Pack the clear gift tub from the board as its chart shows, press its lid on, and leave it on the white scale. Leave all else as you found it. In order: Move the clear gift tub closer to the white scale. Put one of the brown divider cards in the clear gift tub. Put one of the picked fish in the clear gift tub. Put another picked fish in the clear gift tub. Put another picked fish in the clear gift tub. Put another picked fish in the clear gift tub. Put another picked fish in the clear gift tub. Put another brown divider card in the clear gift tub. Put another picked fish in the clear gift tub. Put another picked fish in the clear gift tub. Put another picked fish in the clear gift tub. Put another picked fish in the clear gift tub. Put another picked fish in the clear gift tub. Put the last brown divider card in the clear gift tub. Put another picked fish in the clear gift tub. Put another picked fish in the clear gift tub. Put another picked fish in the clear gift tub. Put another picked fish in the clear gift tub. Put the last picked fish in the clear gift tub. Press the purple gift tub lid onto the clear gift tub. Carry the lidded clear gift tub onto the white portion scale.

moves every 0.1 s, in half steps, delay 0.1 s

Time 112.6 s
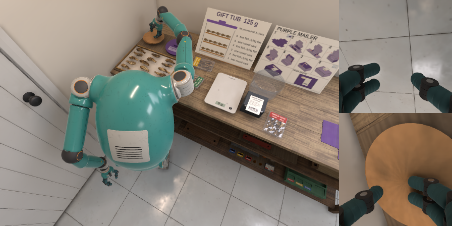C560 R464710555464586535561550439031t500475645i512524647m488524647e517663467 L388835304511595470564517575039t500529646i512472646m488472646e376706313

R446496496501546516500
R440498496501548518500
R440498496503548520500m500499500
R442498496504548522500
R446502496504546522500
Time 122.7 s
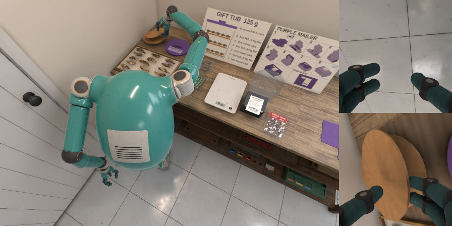C560 R477701547461584538561555442030t500475645i512523647m488523647e540659462 L388835304511595470564517575039t500529646i512472646m488472646e376706313

R476448524507500508500
R472450526506500506500
R472464528504500504500
R474480524
R483492515
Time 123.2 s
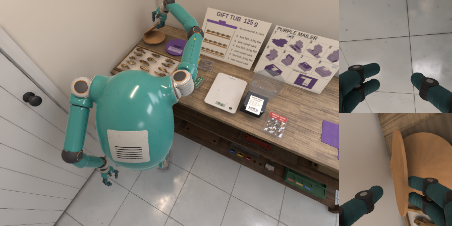C560 R470688553456579542557561445030t500475645i512523647m488523647e531655465 L388835304511595470564516575039t500529646i512472646m488472646e376706313

hold
hold
hold
hold
hold
Rt500504500i500494500m500495500
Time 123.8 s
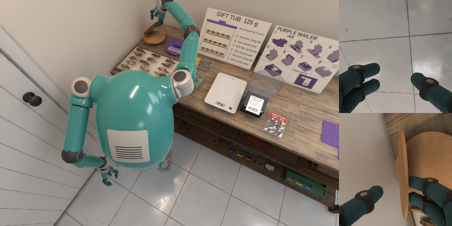C560 R468687555456579542557561446030t500475645i512523647m488523647e527654465 L388835304511595470564516575039t500529646i512472646m488472646e376706313

hold
Rt500504500m500495500
Rt500504500i500494500m500495500
Rt500504500i500494500m500495500
Rt500504500i500494500m500495500
